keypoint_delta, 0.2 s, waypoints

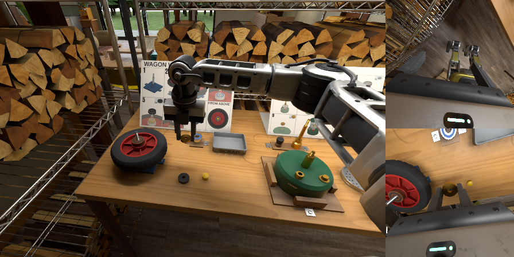R -22 342 411, 0 100 0, 99 0 -13, 35. L -293 163 21, 0 100 0, 91 0 40, 110. Base. Head -24 37. Camera 474, 0 60 80, 100 0 0

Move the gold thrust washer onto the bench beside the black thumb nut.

R515550498510500499490500501 L500500500500500500500500500 B500500500
